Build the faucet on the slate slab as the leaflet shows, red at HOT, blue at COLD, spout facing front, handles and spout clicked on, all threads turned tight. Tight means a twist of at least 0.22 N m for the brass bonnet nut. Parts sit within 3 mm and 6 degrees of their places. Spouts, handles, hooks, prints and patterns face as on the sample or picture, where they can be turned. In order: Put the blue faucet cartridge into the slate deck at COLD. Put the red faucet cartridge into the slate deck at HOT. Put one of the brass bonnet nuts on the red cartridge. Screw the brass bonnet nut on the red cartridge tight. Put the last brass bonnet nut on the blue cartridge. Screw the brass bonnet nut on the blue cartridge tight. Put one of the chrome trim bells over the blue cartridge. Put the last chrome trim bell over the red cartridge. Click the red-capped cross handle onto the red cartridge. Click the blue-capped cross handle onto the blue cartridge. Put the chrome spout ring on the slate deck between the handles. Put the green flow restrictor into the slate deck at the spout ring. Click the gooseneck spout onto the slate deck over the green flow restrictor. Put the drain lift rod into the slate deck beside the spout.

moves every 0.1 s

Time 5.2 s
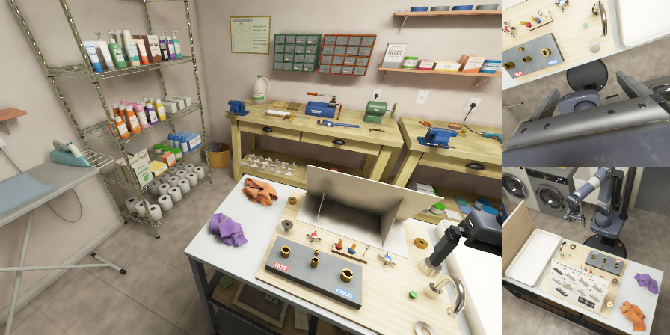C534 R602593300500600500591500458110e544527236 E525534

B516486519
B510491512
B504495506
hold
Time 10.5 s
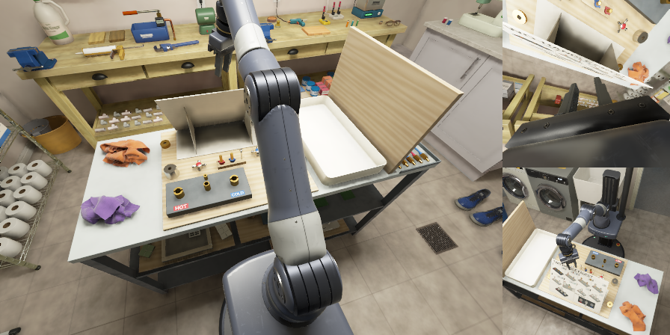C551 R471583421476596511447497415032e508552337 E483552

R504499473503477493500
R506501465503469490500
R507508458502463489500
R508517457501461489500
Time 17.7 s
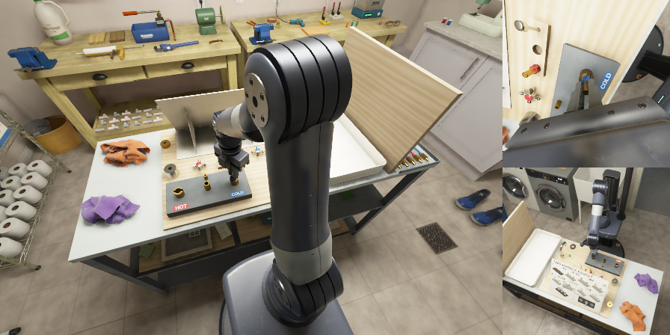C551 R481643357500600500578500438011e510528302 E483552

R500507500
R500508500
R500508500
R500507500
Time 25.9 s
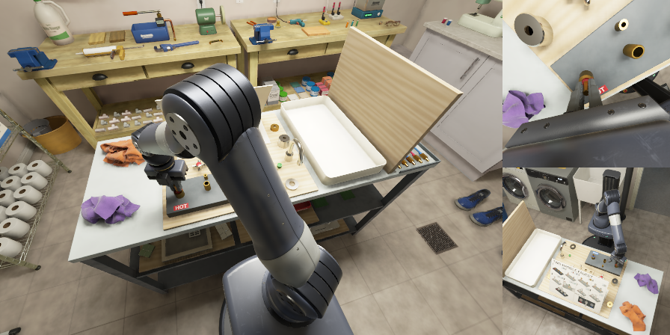C551 R433646343500600500600500497011e486536302 E483552

R501509500
hold
R501504500
R501502500
R501500500
R501499500
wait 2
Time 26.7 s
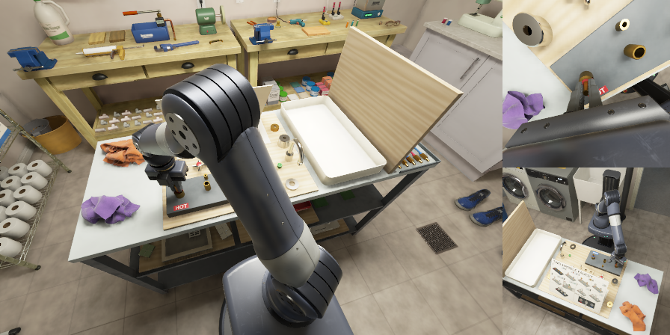C551 R433646343500600500600500497011e486536302 E483552

R501499500500500500515
hold
hold
hold
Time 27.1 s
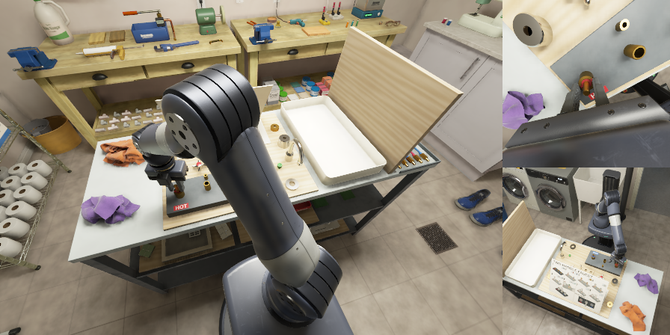C551 R433646344500600500600500497026e486536302 E483552

R501494499
R501485499
R498479506502498502534
R493476518505495503500
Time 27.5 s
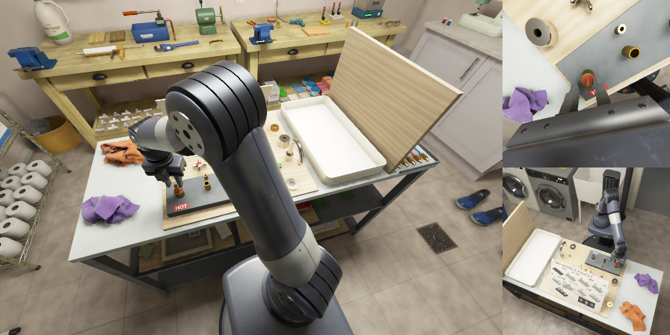C551 R432640345499600502600502499034e488534301 E483552

R487481533509490505500
R480490548513485507500
R475497558516483507500
R474498560519482506500
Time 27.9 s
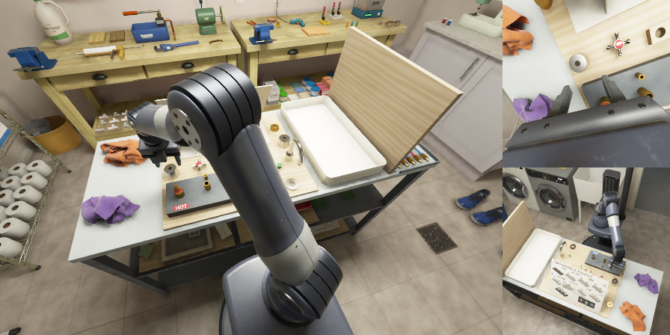C551 R423636366487597520597508522060e487537305 E483552

R474498560520482506500
R474498560520483505500
R475503559520484504500
R477510554519486503500
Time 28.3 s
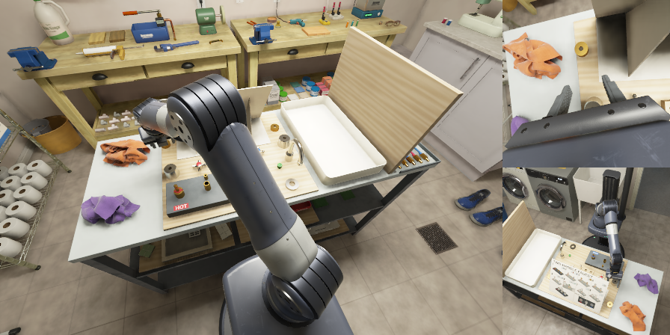C551 R411637392474587542588504547060e481545313 E483552

R479521545514490502500
R483532534508495501500
R488533523503498500500
R492525514
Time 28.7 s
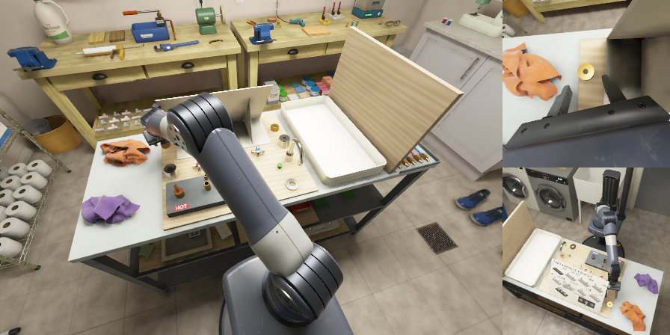C551 R404649405470582548585499553060e475558323 E483552

R496514507
R499505502
hold
hold
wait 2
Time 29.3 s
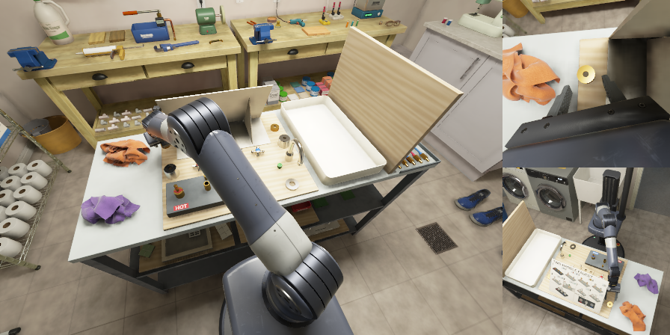C551 R403652406470582548585500553060e473562325 E483552

hold
hold
R502498499
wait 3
R499505504
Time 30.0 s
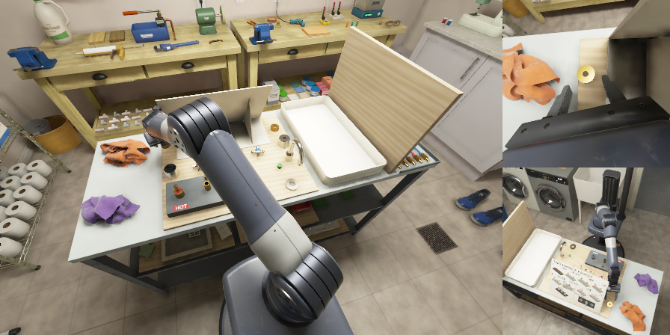C551 R403652406470582548585500553060e473562325 E483552

R496511509
R494516512
R494517512
R496514509
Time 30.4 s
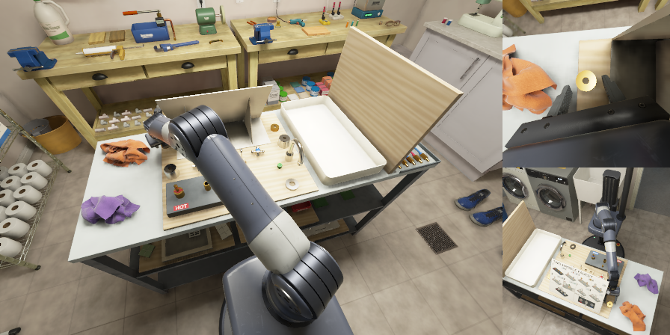C551 R401658411470582548585500553060e470570329 E483552

R498509505501500501477
R499503502
hold
hold
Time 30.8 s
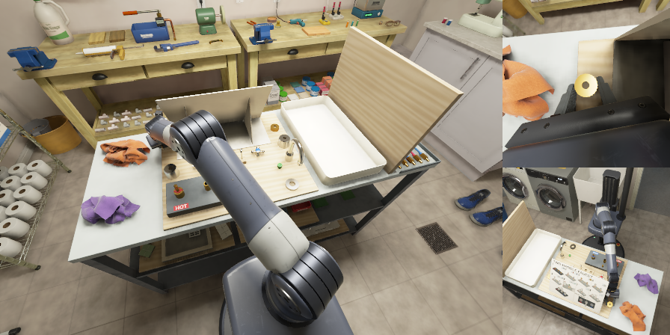C551 R400661413469582549585500553041e469573330 E483552

hold
hold
R502497499500500500495
R503491497
R505482494
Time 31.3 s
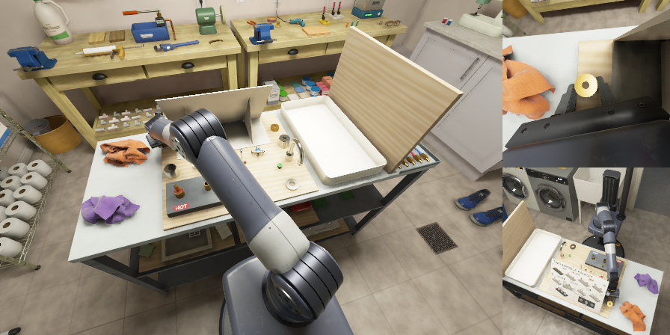C551 R400659412469582549585500553041e470572329 E483552

R509471487
R513463479
R517457472500501500500
R520457467499502500500
